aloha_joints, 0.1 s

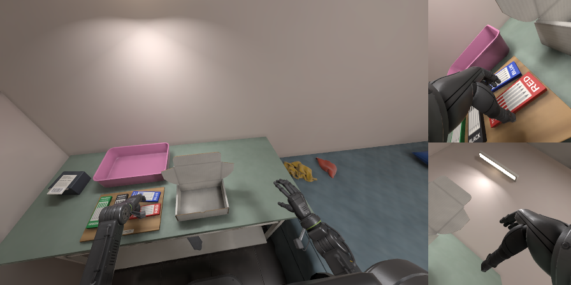R joints -40 23 18 112 -26 30 53, 374 -315 207, 81 25 -53, 50 16 85, 81, tips 13 -10 103, 18 89 104, 3 90 105, -11 90 102, -24 88 86. L joints -4 14 3 99 14 -58 0, 467 286 63, 0 1 -100, -100 -1 0, 69, tips 13 1 105, 18 -80 105, 3 -80 105, -10 -80 102, -23 -80 90. Torso joints 901. Base. Head -9 43. Camera 133 -13 757, 72 -11 -68, -15 -99 0
[-0.073, 0.239, 0.055, 1.724, 0.239, -1.015, -0.008, 0.85, 0.013, 0.001, 0.105, 0.018, -0.080, 0.105, 0.003, -0.080, 0.105, -0.010, -0.080, 0.102, -0.023, -0.080, 0.090, -0.696, 0.393, 0.314, 1.947, -0.452, 0.530, 0.929, 1.00, 0.013, -0.010, 0.103, 0.018, 0.089, 0.104, 0.003, 0.090, 0.105, -0.011, 0.090, 0.102, -0.024, 0.088, 0.086, 0.901, 0.000, 0.000, 0.000, -0.151, 0.749]

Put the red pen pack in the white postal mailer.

[-0.073, 0.239, 0.052, 1.699, 0.245, -0.990, -0.013, 0.86, 0.013, 0.002, 0.105, 0.018, -0.080, 0.106, 0.003, -0.080, 0.105, -0.010, -0.080, 0.102, -0.023, -0.082, 0.090, -0.696, 0.393, 0.314, 1.946, -0.452, 0.530, 0.929, 1.00, 0.013, -0.010, 0.103, 0.018, 0.089, 0.104, 0.003, 0.090, 0.105, -0.011, 0.090, 0.102, -0.024, 0.088, 0.086, 0.901, 0.000, 0.000, 0.000, -0.150, 0.749]
